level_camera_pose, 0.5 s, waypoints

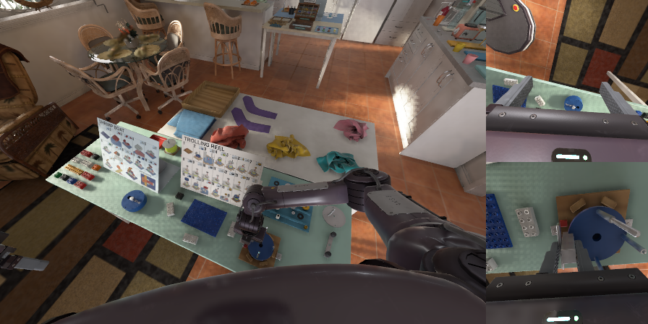R 26 748 186, 0 100 0, 93 1 -38, 25. L -558 495 69, 0 100 0, -98 0 20, 110. Base. Camera 851, 0 79 61, 100 0 0
R506687296500600500593501462025 L361624267500600500402500520110 B500500500

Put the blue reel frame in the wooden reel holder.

R507692296501600500593500462016
